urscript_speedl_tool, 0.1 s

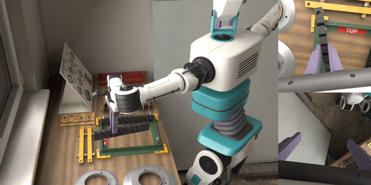R 459 724 1814, 0 100 0, -67 0 -74, 128. L -126 1006 1323, -5 100 -2, -37 0 93, 18. Base. Camera 1135, 0 52 85, 100 1 0

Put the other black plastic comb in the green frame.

speedl(in_tool([0.000, 0.000, 0.000, 0.00, 0.00, 0.00]), a=5) # right
rq_move(0) # right
speedl(in_tool([-0.121, -0.031, 0.012, -0.05, -0.08, 0.83]), a=5) # left
rq_move(255) # left
set_base([0.000, 0.000, 0.00])
